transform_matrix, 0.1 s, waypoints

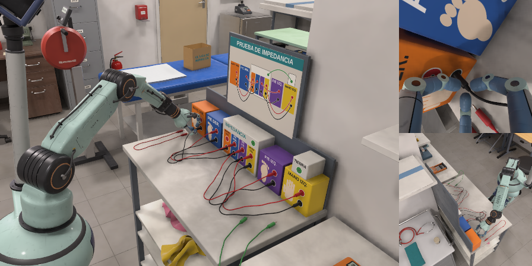R 675 362 902, 70 -1 -71, -71 -2 -70, 16, tips 0 -16 133, 14 8 133, -14 8 132. Camera -59 -963 1677, 44 77 -47, 87 -49 1
matrix: 0.009 -0.710 0.704 0.675 -1.000 -0.020 -0.007 0.362 0.019 -0.704 -0.710 0.902; gripper: 0.016; thumb: 0.000 -0.016 0.133; index: 0.014 0.008 0.133; middle: -0.014 0.008 0.132

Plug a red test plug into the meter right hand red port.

matrix: 0.009 -0.711 0.704 0.656 -1.000 -0.020 -0.007 0.362 0.019 -0.703 -0.711 0.912; gripper: 0.017; index: 0.015 0.009 0.133
